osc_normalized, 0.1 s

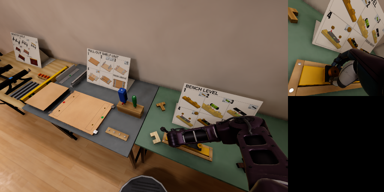R 409 -164 884, 0 0 -100, 70 -71 0, 25, tips 8 21 104, 21 56 104, 5 59 105, -9 36 47, -18 35 43. Base. Camera 127 8 1585, 64 8 -77, 13 -99 0

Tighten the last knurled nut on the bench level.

[0.000, -0.001, 0.006, 0.000, 0.000, 0.000, 0.31, 0.003, -0.026, -0.003, 0.000, 0.021, 0.000, 0.000, 0.006, 0.000, 0.000, 0.000, 0.000, 0.000, 0.000, 0.000, 0.000, 0.000, 0.000]
